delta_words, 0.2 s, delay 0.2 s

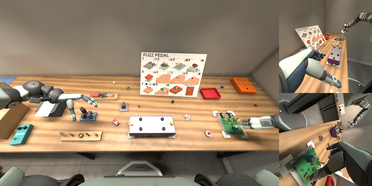R 558 564 221, -11 92 37, -99 -7 -10, 60, tips 12 -10 103, 13 89 104, 5 36 63, -8 34 55. L -239 419 225, 51 66 -56, -74 1 -67, 81, tips 13 10 103, 18 -89 104, 3 -89 105, -11 -90 102. Base. Head 0 52. Camera 644, 0 78 62, 100 0 0

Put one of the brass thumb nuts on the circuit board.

R left 28 up 27 away 61 tipnear 2 cw 2 tipright 2 open 1t500500501i499500500m500500500r500500500 L right 0 tipaway 0 B500500500 E500500
